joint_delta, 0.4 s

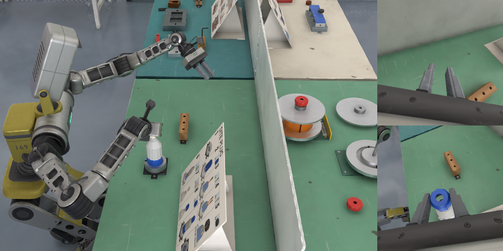R joints 114 63 -87 111 -53 61 -22, 423 -128 197, 24 73 -64, 95 -31 0, 37. L joints 84 32 -43 55 -94 73 -30, 680 212 180, 57 -59 -57, -72 -70 0, 23. Torso joints 242. Base. Camera 442 -1343 1214, 7 76 -64, 99 -11 -2

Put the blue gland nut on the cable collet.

R497503498505495496502486 B500500500
